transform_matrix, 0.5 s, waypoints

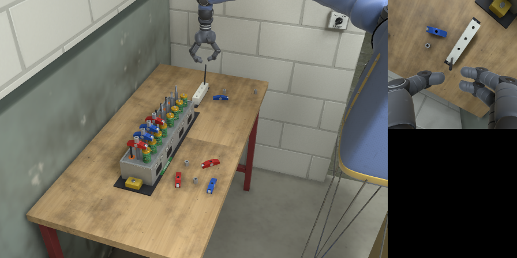R 892 -672 180, 0 1 -100, 85 53 0, 28, tips 0 -26 158, 15 25 160, -15 24 160. Base. Camera 251 1156 1162, 29 -75 -60, -93 -36 0
matrix: -0.531 0.848 -0.004 0.892 0.848 0.531 0.015 -0.672 0.015 0.005 -1.000 0.180; gripper: 0.028; thumb: 0.000 -0.026 0.158; index: 0.015 0.025 0.160; middle: -0.015 0.024 0.160
base: 0.000 0.000 0.000

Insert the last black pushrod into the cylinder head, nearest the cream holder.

matrix: -0.531 0.847 0.008 0.890 0.847 0.531 0.033 -0.673 0.024 0.024 -0.999 0.171; gripper: 0.017; thumb: 0.000 -0.020 0.158; index: 0.015 0.020 0.160; middle: -0.015 0.020 0.160
